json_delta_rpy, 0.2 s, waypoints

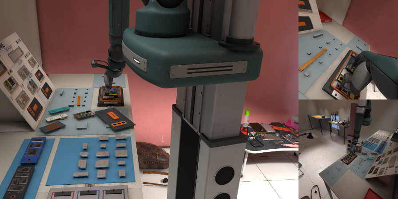R 112 -484 29, 19 4 -98, -20 -98 -8, 6, tips 18 32 106, 18 62 108, 6 44 68. Base. Camera 355 767 527, -31 -87 -38, -95 32 3

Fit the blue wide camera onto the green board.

{"arm": {"position": {"x": -22.8, "y": -34.5, "z": 7.4}, "rotation": {"roll": -0.1, "pitch": 0.9, "yaw": -1.5}, "thumb": {"thumb_x": -0.1, "thumb_y": -0.7, "thumb_z": 0.2}, "index": {"index_x": -0.4, "index_y": -0.4, "index_z": 0.2}, "middle": {"middle_x": 0.0, "middle_y": 0.1, "middle_z": 5.4}}, "base": {"forward": 0.1, "left": 0.0, "turn_left": 0.0}}
